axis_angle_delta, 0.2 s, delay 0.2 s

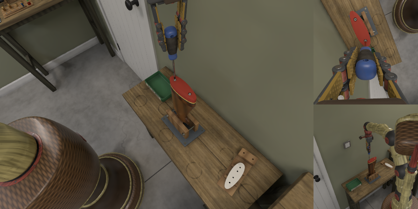R 562 -284 498, 1 0 -100, -78 62 -1, 30. Base. Camera 267 -521 813, 32 40 -86, 62 -78 -13

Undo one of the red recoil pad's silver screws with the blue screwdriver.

position: -0.1 0.0 -1.0; rotation: 0.06 0.05 -1.00 1.0; gripper: 0.0
base: 0.0 0.0 0.0
